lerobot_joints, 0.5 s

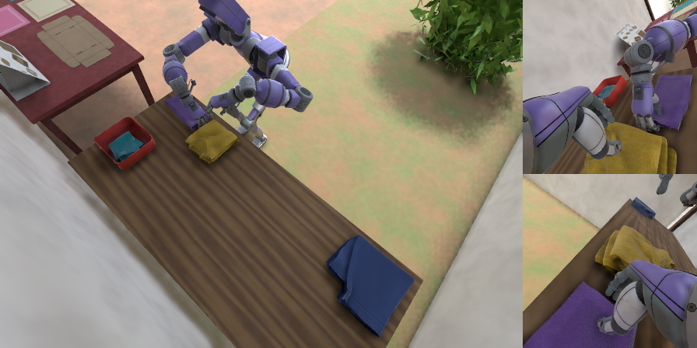R joints 114 10 -72 80 88 -72 -24, 528 121 17, 0 -6 -100, 1 100 -6, 40, tips 15 19 124, 21 74 126, 4 74 125, -13 74 122. L joints 131 79 -66 114 104 -66 -1, 505 258 192, 16 -13 -98, -76 61 -21, 32, tips 15 -24 124, 21 -70 125, 4 -71 125, -12 -71 122. Torso joints 249. Base. Camera 977 944 1196, -35 -28 -89, -70 71 6
{"right_j1.pos": 114.4, "right_j2.pos": 9.9, "right_j3.pos": -71.5, "right_j4.pos": 80.2, "right_j5.pos": 87.8, "right_j6.pos": -72.3, "right_j7.pos": -23.7, "right_grip.pos": 42, "right_thumb_x.pos": 14.5, "right_thumb_y.pos": 19.2, "right_thumb_z.pos": 124.1, "right_index_x.pos": 21.1, "right_index_y.pos": 74.0, "right_index_z.pos": 125.6, "right_middle_x.pos": 4.4, "right_middle_y.pos": 74.2, "right_middle_z.pos": 125.3, "right_ring_x.pos": -12.7, "right_ring_y.pos": 74.4, "right_ring_z.pos": 121.6, "left_j1.pos": 130.9, "left_j2.pos": 79.2, "left_j3.pos": -66.1, "left_j4.pos": 113.9, "left_j5.pos": 103.5, "left_j6.pos": -65.8, "left_j7.pos": -1.2, "left_grip.pos": 33, "left_thumb_x.pos": 15.0, "left_thumb_y.pos": -23.6, "left_thumb_z.pos": 124.1, "left_index_x.pos": 21.0, "left_index_y.pos": -70.0, "left_index_z.pos": 125.4, "left_middle_x.pos": 4.0, "left_middle_y.pos": -70.5, "left_middle_z.pos": 124.9, "left_ring_x.pos": -12.3, "left_ring_y.pos": -70.5, "left_ring_z.pos": 121.8, "t1.pos": 249.2, "forward.pos": 0.0, "left.pos": 0.0, "turn_left.pos": 0.0}

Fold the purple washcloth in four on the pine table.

{"right_j1.pos": 114.0, "right_j2.pos": 10.3, "right_j3.pos": -71.5, "right_j4.pos": 80.4, "right_j5.pos": 87.8, "right_j6.pos": -72.1, "right_j7.pos": -24.0, "right_grip.pos": 27, "right_thumb_x.pos": 14.8, "right_thumb_y.pos": 24.6, "right_thumb_z.pos": 124.1, "right_index_x.pos": 21.1, "right_index_y.pos": 63.1, "right_index_z.pos": 125.6, "right_middle_x.pos": 4.4, "right_middle_y.pos": 65.0, "right_middle_z.pos": 125.4, "right_ring_x.pos": -12.7, "right_ring_y.pos": 65.2, "right_ring_z.pos": 121.6, "left_j1.pos": 130.9, "left_j2.pos": 79.2, "left_j3.pos": -66.1, "left_j4.pos": 113.8, "left_j5.pos": 103.6, "left_j6.pos": -65.8, "left_j7.pos": -1.2, "left_grip.pos": 33, "left_thumb_x.pos": 14.9, "left_thumb_y.pos": -22.8, "left_thumb_z.pos": 124.0, "left_index_x.pos": 21.1, "left_index_y.pos": -70.4, "left_index_z.pos": 125.1, "left_middle_x.pos": 4.0, "left_middle_y.pos": -70.5, "left_middle_z.pos": 124.9, "left_ring_x.pos": -12.2, "left_ring_y.pos": -70.2, "left_ring_z.pos": 122.0, "t1.pos": 249.0, "forward.pos": 0.1, "left.pos": 0.1, "turn_left.pos": 0.0}
